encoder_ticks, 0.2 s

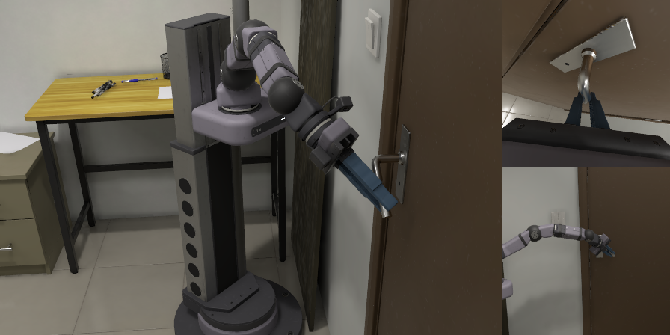R joints 37 51 51 50 42 51, 730 -324 966, 81 3 -58, 53 -44 72, 16. Torso joints 686. Camera 1132 -1105 1487, -61 65 -46, 74 67 -3
2465,2633,2634,2619,2521,2623,16,686

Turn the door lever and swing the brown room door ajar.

2465,2635,2632,2616,2529,2624,0,686
